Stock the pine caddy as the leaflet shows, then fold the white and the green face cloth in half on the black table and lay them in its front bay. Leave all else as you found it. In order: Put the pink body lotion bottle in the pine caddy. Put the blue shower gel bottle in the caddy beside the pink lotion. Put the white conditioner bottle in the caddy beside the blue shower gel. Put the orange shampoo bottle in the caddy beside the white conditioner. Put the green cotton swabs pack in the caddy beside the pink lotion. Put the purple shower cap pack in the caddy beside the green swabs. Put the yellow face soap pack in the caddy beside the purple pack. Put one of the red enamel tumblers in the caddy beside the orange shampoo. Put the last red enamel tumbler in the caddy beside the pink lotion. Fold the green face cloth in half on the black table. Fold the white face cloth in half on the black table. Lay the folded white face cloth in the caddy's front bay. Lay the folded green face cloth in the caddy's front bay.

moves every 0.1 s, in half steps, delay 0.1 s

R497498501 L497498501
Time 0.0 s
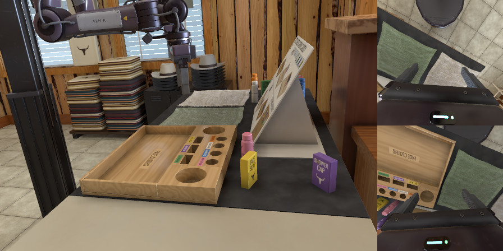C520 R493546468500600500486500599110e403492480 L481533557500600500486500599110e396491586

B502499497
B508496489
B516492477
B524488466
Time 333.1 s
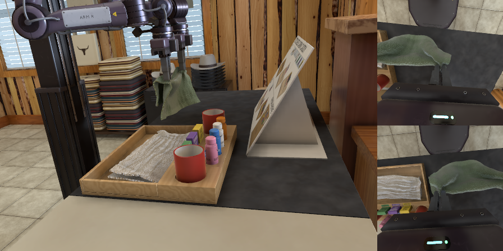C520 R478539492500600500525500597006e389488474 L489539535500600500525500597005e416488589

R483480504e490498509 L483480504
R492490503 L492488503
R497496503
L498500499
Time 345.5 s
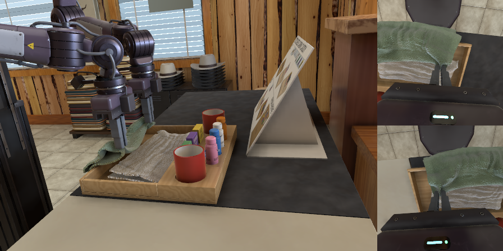C520 R455564411500600500525500597006e370489391 L466564455500600500525500597005e401489513

hold
R507500498 L507500498
R517502496 L517502496
R524506494 L526506493
R527508491 L529508492
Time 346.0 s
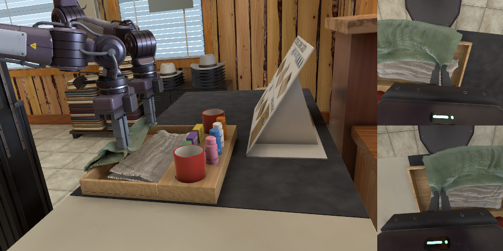C520 R458565411500600500525500597006e374489391 L469565454500600500525500597005e404489511

R529506492 L530506490
R528506494 L531504493
R529506492 L531506493
R529506492 L529506492
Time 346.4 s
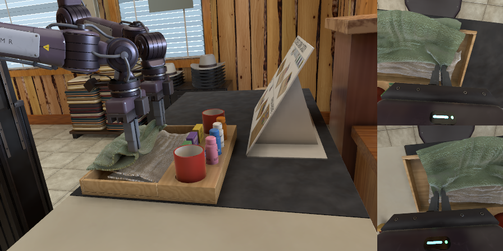C520 R464567409499600500525500597006e379489392 L476566453500600500525500597005e408489508

R526506493 L526506493
R524504494 L524506494
R522504494 L522506494
R519506495 L522504494
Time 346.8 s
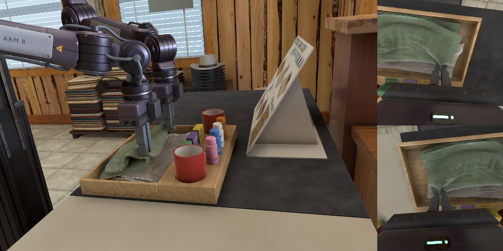C520 R471568408499600500525500597006e386489392 L483569451500600500525500597005e415489503

R521506495 L521504495
R521506495 L521506495
R522504494 L522506494
R519504495 L522506494
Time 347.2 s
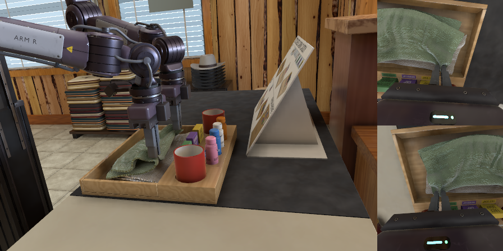C520 R475570406499600500525500597006e391488392 L487570450500600500525500597005e418488501

R517504496 L519504497
R514504497 L513502499
R507502498 L507500498
hold
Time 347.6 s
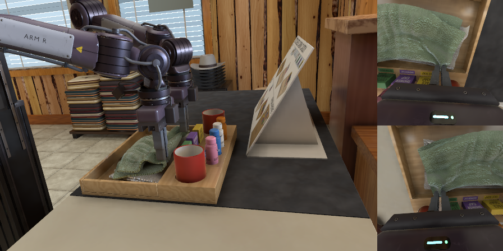C520 R480571405499600500525500597006e395487392 L492571449500600500525500597005e423487499

hold
hold
R496504500 L496504500
R494510500 L495510502
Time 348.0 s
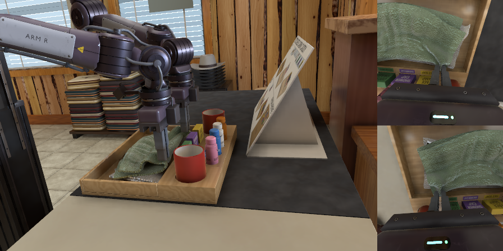C520 R480571405500600500525500597006e396487392 L492571448500600500525500597005e423487499

R493512502 L495514502
R493512502 L493514502
R493512502 L493512502
R493512502 L493512502
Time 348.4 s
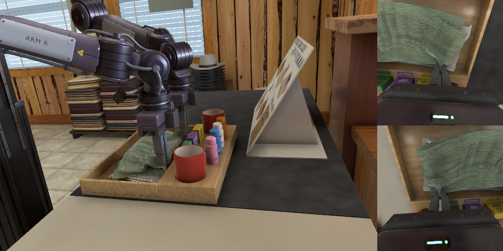C520 R479575405500600500525500597006e396487392 L491575449500600500525500597005e423487499

R491514501 L493512502
R491514501 L493512502
R493512502 L493512502
R493510502 L495512502
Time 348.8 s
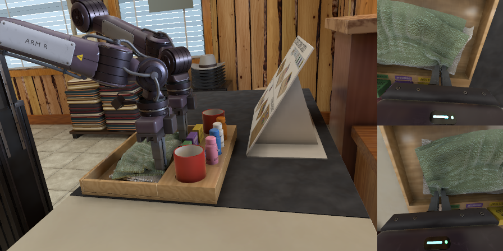C520 R478578406500600500525500597006e396487392 L490577449500600500525500597005e423487499

hold
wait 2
R497502501500500500505 L496504500500500500507
hold
hold
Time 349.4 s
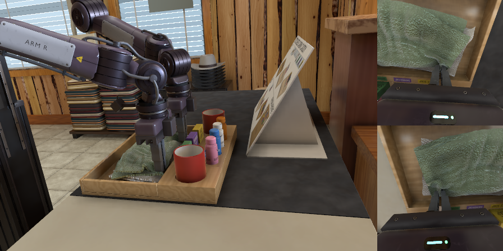C520 R477578406500600500525500597006e396487392 L490578449500600500525500597005e424487499

L497502501
hold
hold
R497500501500500500505 L497502503500500500505
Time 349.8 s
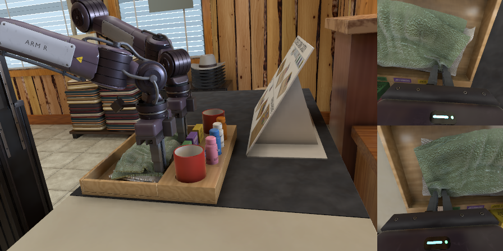C520 R477579406500600500525500597011e396487392 L490578449500600500525500597011e424487499

R496500499
R495500496500500500506 L498502506500500500505
R495502496 L499502508
R495502496500500500505 L499502508500500500506
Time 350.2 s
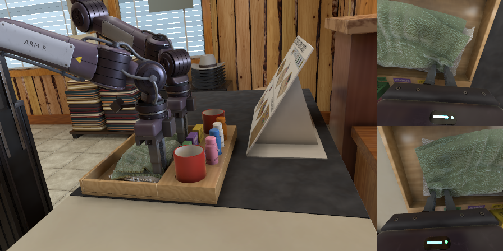C520 R477579405500600500525500597021e395487392 L490578449500600500525500597021e423487499

R496500494 L499502508
R496500494500500500505 L499502508500500500505
R496502494 L499502508
R498500495500500500505 L500500506500500500505
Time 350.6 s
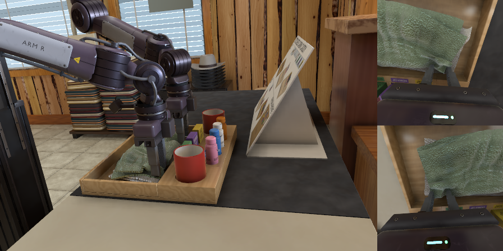C520 R477579404500600500525500597031e395487392 L490578451500600500525500597031e423487500

R496500494 L501500509
R496500494500500500505 L500500506500500500505
R496500494 L499502508
R498500495500500500504 L500500506500500500504
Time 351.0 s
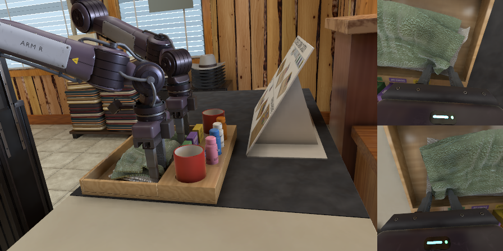C520 R476579403500600500525500597041e395487391 L490578452500600500525500597041e423487500

R498500495 L500500506
R497500497 L500500506
R496500494 L501500509
hold
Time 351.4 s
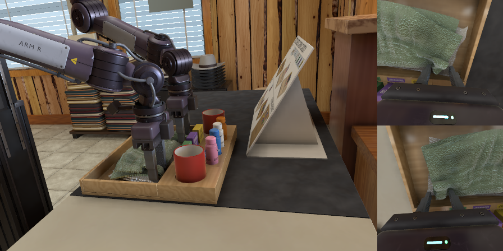C520 R476579402500600500525500597045e394487391 L491578453500600499525501597045e423487501

R497500497 L499500504
hold
hold
hold
R498490499 L499492502
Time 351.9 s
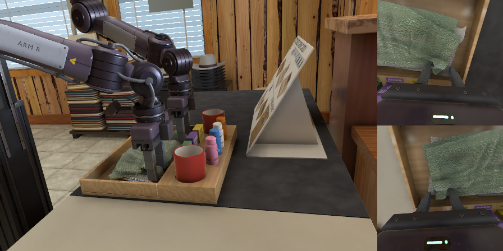C520 R476579401500600500525500597045e394487391 L491578454500600499525501597045e423487501

R498482499 L499482502
R497476501 L497476501
R495472502 L494472500
R488472504 L486470503
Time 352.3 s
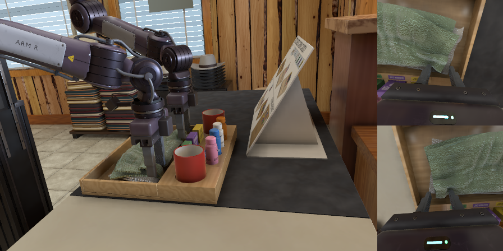C520 R476575401500600500525500597045e391488391 L491575454500600500525500597045e420488502

R481472505 L476472506
R469470507 L465472508
R458470509 L455472510
R453470511 L450470512
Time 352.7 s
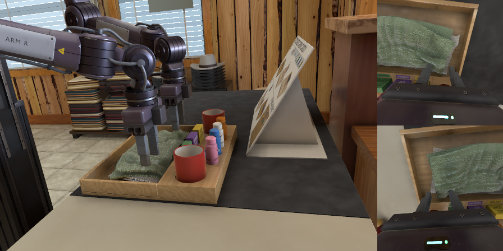C520 R471568403500600500525500597045e383489391 L485568455500600500525501597045e412489506

R452470513 L450470512
R457474511 L457474511
R465478508 L464480509
R476484506 L474486507
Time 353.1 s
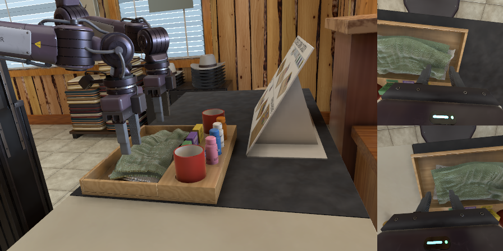C520 R462563405500600500525500597045e375489392 L476563457500600500525500597045e404489509

R486490503 L483490504
R492496503
L497498501
hold
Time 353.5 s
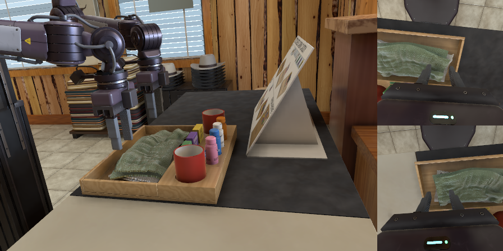C520 R458561406500600500525500597045e371489392 L472561458500600500525500597045e401489511

R498498499
L498500499500500500497
L501508498
L506516496
L511528494501500498492
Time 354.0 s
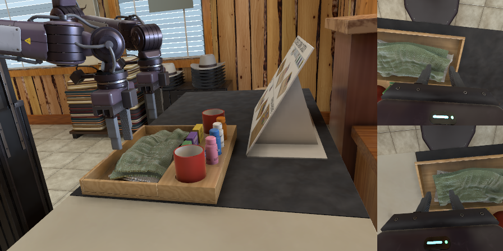C520 R458561406500600500525500597045e371489392 L472561458500600500525500597044e401489511

L516536491501500498489
L514540493
L512536492
L509528495
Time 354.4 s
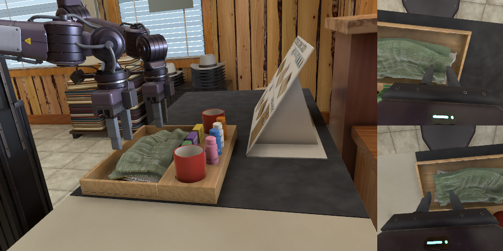C520 R458561406500600500525500597045e371489392 L475569456500600500525500597031e407489509

L503522497
L500520500
L498518499e515500500
L498516499
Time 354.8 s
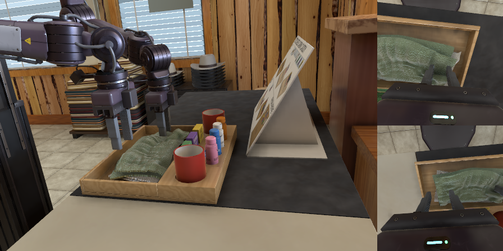C520 R458561406500600500525500597045e371489392 L477576455500600500525500597031e411489508

L499514502
L497506501500500500497
L497502501500500500496
L497500501500500500509
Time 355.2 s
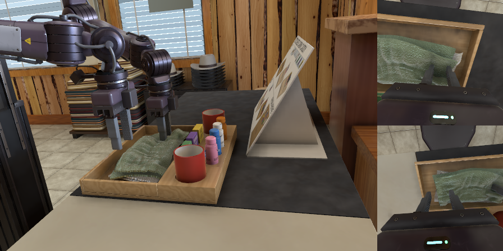C520 R458561406500600500525500597045e371489392 L477578455500600500525500597031e412489508

hold
hold
hold
hold
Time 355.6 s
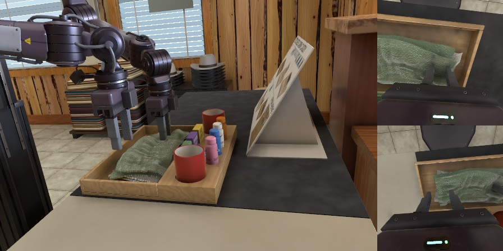C520 R458561406500600500525500597045e371489392 L477578456500600500525500597030e412489508

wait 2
L493500502
L488500502
L486502503
L488500504
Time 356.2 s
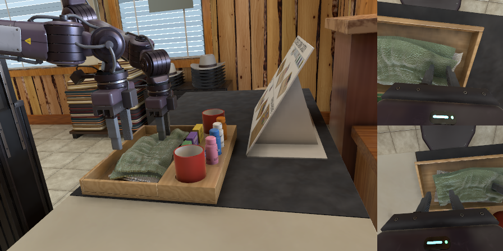C520 R458561406500600500525500597045e371489392 L476578456500600500525500597030e411489509

L488500502
L486500503
L486500503
L486500503
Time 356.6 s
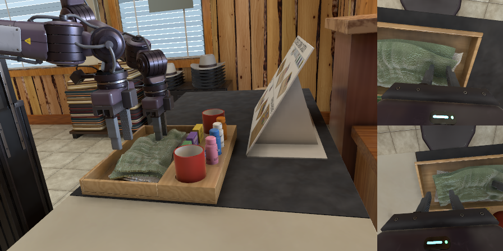C520 R458561406500600500525500597045e371489392 L473578456500600500525500597030e409489510

L488500504
L488500504
L486502503
L488502502
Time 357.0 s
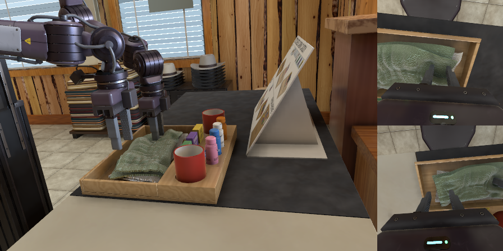C520 R458561406500600500525500597045e371489392 L471578457500600500525500597030e407489512

L493500502
hold
hold
hold
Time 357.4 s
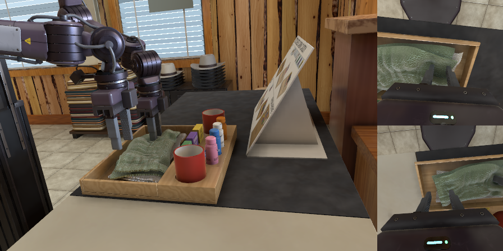C520 R458561406500600500525500597045e371489392 L469578457500600500525500597030e407489512

L498490499
L498480499
L497474501
L500472500498502499500
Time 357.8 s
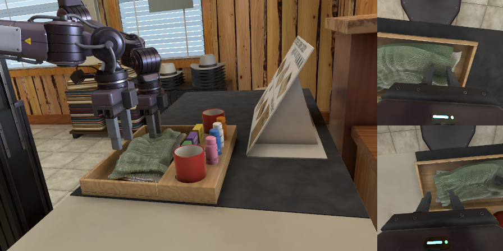C520 R458561406500600500525500597045e371489392 L469575457500600500525500597030e406489512

L502476501500506500500
L503482499500510500500
L503490499500516500500
L502496501500520500503
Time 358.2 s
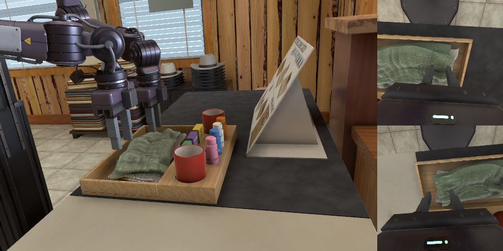C520 R458561406500600500525500597045e371489392 L470571457500600500531500595030e404489513

L504496500500524500500
L504496500500528500500
L504498501500532500500
L504500500500532500500
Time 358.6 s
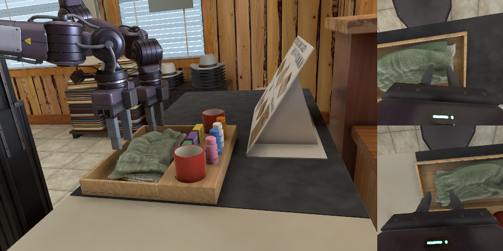C520 R458561406500600500525500597045e371489392 L471570457500600500552500585033e407489513

L506498500500532500500
L506498500500534500500
L504498500500534500503
L504498500500534500500
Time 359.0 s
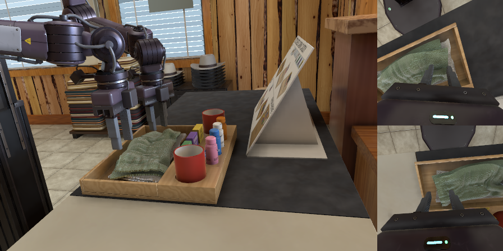C520 R458561406500600500525500597045e371489392 L472570457500600500570500571033e410489514

L506498500500532500500
L506498500500532500500
L506498500498534499500
L504498500500534500500
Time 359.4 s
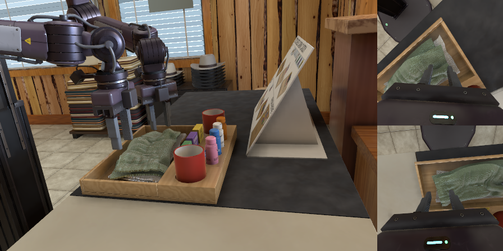C520 R458561406500600500525500597045e371489392 L474570457500600500586500551036e414488514

L504496500500532500500
L504496500500532500504
L504498501500534500500
L506498500500534500500
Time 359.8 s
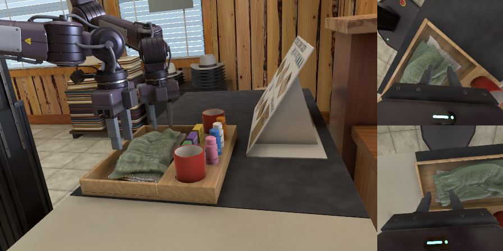C520 R458561406500600500525500597045e371489392 L476570456500600500597500524038e418487516

L506498500500532500500
L504498500500532500500
L504498500500532500500
L504498500500532500500
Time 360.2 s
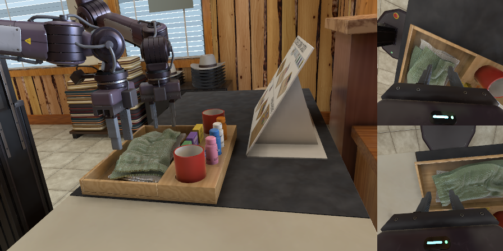C520 R458561406500600500525500597045e371489392 L477570456500600500600500502040e422487516

L504498500500528500500
L503498499500524500503
L503498499500520500500
L502498501500514500500
